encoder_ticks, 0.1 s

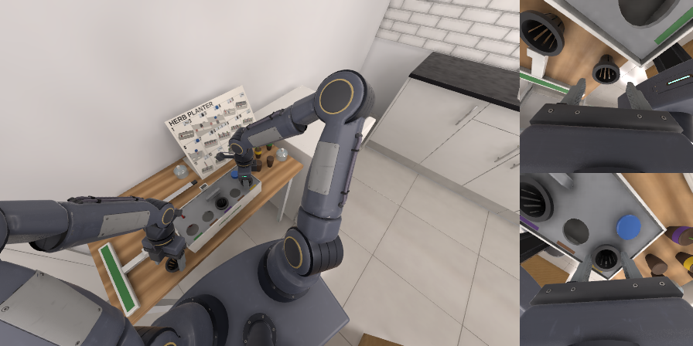R joints 14 30 23 112 -41 51 -26, 421 -196 97, 0 0 -100, 88 -47 0, 53. L joints -28 33 -9 127 -27 54 2, 268 167 75, -30 28 -91, -68 -73 0, 76. Torso joints 505. Base. Camera 36 -38 709, 51 -30 -81, -50 -86 0
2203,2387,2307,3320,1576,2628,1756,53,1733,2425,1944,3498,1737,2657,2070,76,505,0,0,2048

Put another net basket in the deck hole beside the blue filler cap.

2202,2397,2300,3323,1567,2616,1763,43,1733,2425,1944,3497,1738,2658,2070,76,505,0,0,2048
